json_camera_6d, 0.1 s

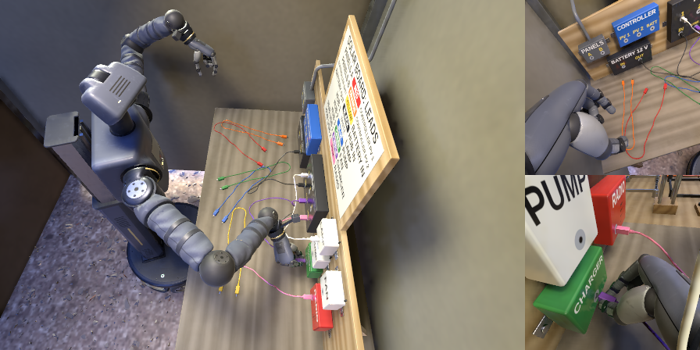R 144 325 1073, 60 47 65, -4 83 -56, 0, tips 20 36 125, 16 57 126, 6 45 63, -10 44 56, -22 42 51. L -233 -431 1190, -2 75 66, -100 3 -7, 24, tips 16 -20 125, 15 -74 126, 6 -43 74, -10 -40 66, -22 -39 59. Base. Camera 1116, 5 -56 -83
{"right": {"position": [0.144, 0.325, 1.073], "rotation": [0.798, -0.309, -0.518, -0.043, 0.827, -0.560], "gripper": 0.000, "thumb": [0.020, 0.036, 0.125], "index": [0.016, 0.057, 0.126], "middle": [0.006, 0.045, 0.063], "ring": [-0.010, 0.044, 0.056], "little": [-0.022, 0.042, 0.051]}, "left": {"position": [-0.233, -0.431, 1.190], "rotation": [0.073, 0.657, -0.751, -0.997, 0.030, -0.070], "gripper": 0.024, "thumb": [0.016, -0.020, 0.125], "index": [0.015, -0.074, 0.126], "middle": [0.006, -0.043, 0.074], "ring": [-0.010, -0.040, 0.066], "little": [-0.022, -0.039, 0.059]}, "base": [0.000, 0.000, 0.000]}

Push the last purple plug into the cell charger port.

{"right": {"position": [0.148, 0.325, 1.073], "rotation": [0.797, -0.306, -0.520, -0.048, 0.827, -0.560], "gripper": 0.000, "thumb": [0.020, 0.053, 0.119], "index": [0.019, 0.038, 0.118], "middle": [0.006, 0.045, 0.063], "ring": [-0.010, 0.044, 0.056], "little": [-0.021, 0.042, 0.051]}, "left": {"position": [-0.233, -0.431, 1.190], "rotation": [0.073, 0.657, -0.751, -0.997, 0.030, -0.070], "gripper": 0.024, "thumb": [0.016, -0.020, 0.125], "index": [0.015, -0.074, 0.126], "middle": [0.006, -0.043, 0.074], "ring": [-0.010, -0.040, 0.066], "little": [-0.021, -0.039, 0.060]}, "base": [0.000, 0.000, 0.000]}
